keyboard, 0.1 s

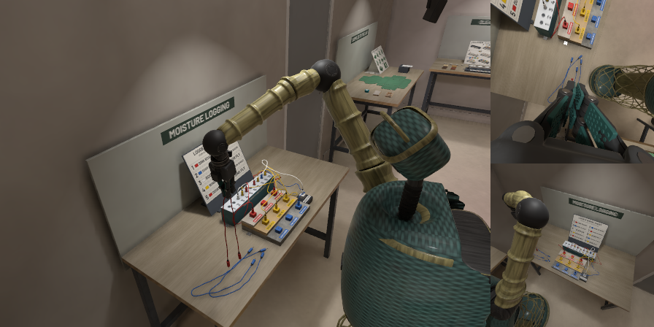R -94 704 968, 11 98 17, 82 1 -57, 3. Base. Camera 1166, -2 52 86, 100 5 0

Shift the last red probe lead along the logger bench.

> x3
